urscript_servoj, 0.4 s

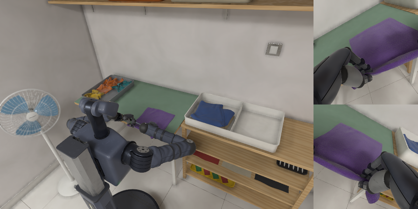R joints 64 25 -85 123 21 -87 97, 465 25 808, 12 25 -96, 99 0 13, 4, tips 15 29 126, 20 48 125, 4 48 125, -13 47 121, -28 49 110. L joints 28 60 -43 134 30 -68 68, 463 188 808, 12 -24 -96, -99 -1 -12, 0, tips 14 -34 125, 24 -49 125, 5 -49 124, -10 -43 56, -22 -42 51. Torso joints 581. Base. Camera -376 -684 1880, 64 47 -60, 53 -84 -9
servoj([1.1168, 0.4364, -1.4832, 2.1412, 0.3732, -1.5238, 1.6931]) # right
rq_move(244) # right
set_thumb([0.015, 0.029, 0.126]) # right
set_index([0.020, 0.048, 0.125]) # right
set_middle([0.004, 0.048, 0.125]) # right
set_ring([-0.013, 0.047, 0.121]) # right
set_little([-0.028, 0.049, 0.110]) # right
servoj([0.4873, 1.0500, -0.7497, 2.3438, 0.5310, -1.1786, 1.1826]) # left
rq_move(255) # left
set_thumb([0.014, -0.034, 0.125]) # left
set_index([0.024, -0.049, 0.125]) # left
set_middle([0.005, -0.049, 0.124]) # left
set_ring([-0.010, -0.043, 0.056]) # left
set_little([-0.022, -0.042, 0.051]) # left
set_torso([0.581])
set_base([0.000, 0.000, 0.0000])

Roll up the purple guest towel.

servoj([1.1601, 0.4254, -1.3785, 1.9801, 0.7199, -1.4684, 1.5696]) # right
rq_move(255) # right
set_thumb([0.017, 0.050, 0.119]) # right
set_index([0.020, 0.039, 0.121]) # right
set_middle([0.004, 0.043, 0.123]) # right
set_ring([-0.013, 0.048, 0.121]) # right
set_little([-0.028, 0.050, 0.110]) # right
servoj([0.6589, 0.9578, -0.7637, 2.1771, 0.8472, -1.3482, 1.0596]) # left
set_thumb([0.017, -0.053, 0.119]) # left
set_index([0.021, -0.040, 0.122]) # left
set_middle([0.005, -0.044, 0.122]) # left
set_little([-0.021, -0.042, 0.051]) # left
set_torso([0.582])
set_base([0.000, 0.000, 0.0003])
